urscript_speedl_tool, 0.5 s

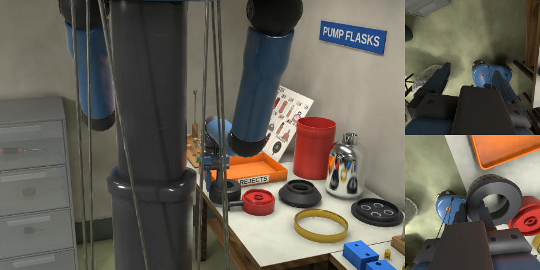R 50 688 1430, 0 100 -1, 98 0 20, 28. L -330 508 1560, 0 100 0, 98 0 -19, 94. Base. Camera 735, 1 33 94, 100 -2 0

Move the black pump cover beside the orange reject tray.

speedl(in_tool([0.000, 0.000, 0.004, 0.00, 0.00, 0.00]), a=5) # right
rq_move(255) # right
speedl(in_tool([0.000, 0.000, 0.000, 0.00, 0.00, 0.00]), a=5) # left
rq_move(0) # left
set_base([0.000, 0.000, 0.000])
